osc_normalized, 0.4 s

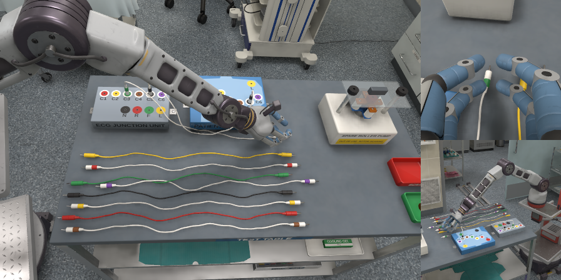R 1132 -192 62, 81 -9 -58, -13 -99 -3, 13, tips 18 -14 147, 18 14 147, -18 14 146, -18 -14 146. Base. Camera 705 -570 767, 25 49 -84, 93 -35 8

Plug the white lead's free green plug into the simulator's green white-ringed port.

[-0.023, 0.008, -0.028, -0.026, -0.242, 0.281, 0.80, 0.000, 0.000, 0.000, 0.000, 0.000, 0.000, 0.000, 0.000, 0.000, 0.000, 0.000, 0.000, 0.000, 0.000, 0.000]
